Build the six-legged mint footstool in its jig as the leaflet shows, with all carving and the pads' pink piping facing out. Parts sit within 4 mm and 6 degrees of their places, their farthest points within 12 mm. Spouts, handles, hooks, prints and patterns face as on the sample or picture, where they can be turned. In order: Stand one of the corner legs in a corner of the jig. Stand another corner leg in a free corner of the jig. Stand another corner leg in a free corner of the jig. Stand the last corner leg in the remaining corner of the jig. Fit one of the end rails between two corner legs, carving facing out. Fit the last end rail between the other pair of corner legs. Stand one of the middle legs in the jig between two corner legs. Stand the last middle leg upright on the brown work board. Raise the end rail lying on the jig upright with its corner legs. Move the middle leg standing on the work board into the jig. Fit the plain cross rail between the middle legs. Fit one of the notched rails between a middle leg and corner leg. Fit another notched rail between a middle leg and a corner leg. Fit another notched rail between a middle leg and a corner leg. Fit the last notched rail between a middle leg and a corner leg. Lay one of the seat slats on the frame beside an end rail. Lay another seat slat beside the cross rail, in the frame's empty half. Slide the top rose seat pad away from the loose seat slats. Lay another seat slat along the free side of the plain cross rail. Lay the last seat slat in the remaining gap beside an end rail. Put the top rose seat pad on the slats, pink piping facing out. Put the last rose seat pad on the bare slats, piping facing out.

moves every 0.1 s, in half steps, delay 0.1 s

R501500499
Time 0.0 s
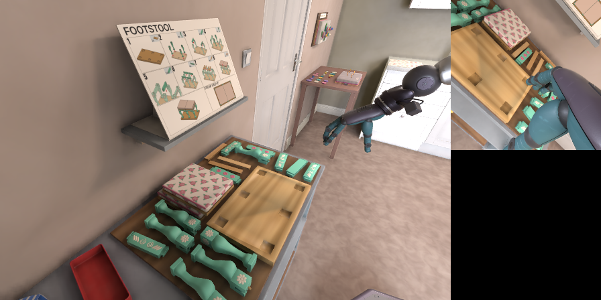C533 R596591396500600500407500537096t515488623i521606624m504606625r487607622l472604602e690491359

Rm500498500
Ri498500500m500481499r500489501l500498501
Ri496500500m500456485r500458494l502476507
Ri495500500m502444462r502436467l506446496
Rm502458456r503448447l507438468
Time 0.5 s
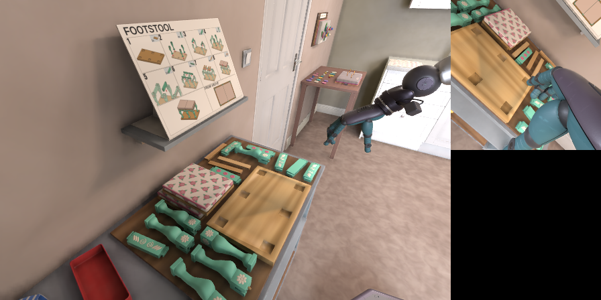C533 R596591396500600500407500537087t515488623i518605624m504574618r487579621l473590608e690491359

Ri498500500m502481468r502475456l504461454
Rl502488462
Rm500498493
Rm500500495r500501495l501500494
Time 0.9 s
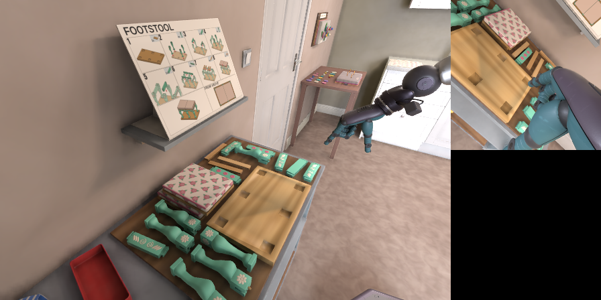C533 R596591396500600500407500537072t515488623i516605624m506544579r490539571l478539563e690491359

Rr500500498l500500498 B503497500
Rr500500498 B510489500
R500500503r500500498 B520479500
Rr500500498 B530469500
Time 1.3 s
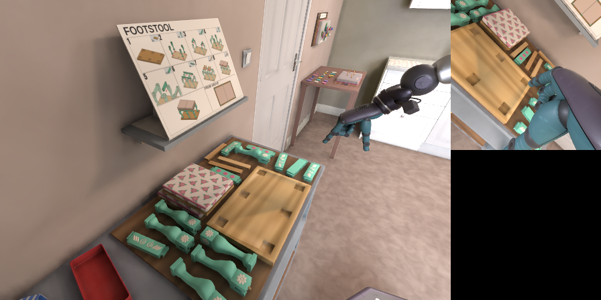C533 R594590399500600500407500537072t515488623i516605624m506544574r490539568l479539560e689491361

B536462500
Rr500501499 B540458500
B540458500
B538460501
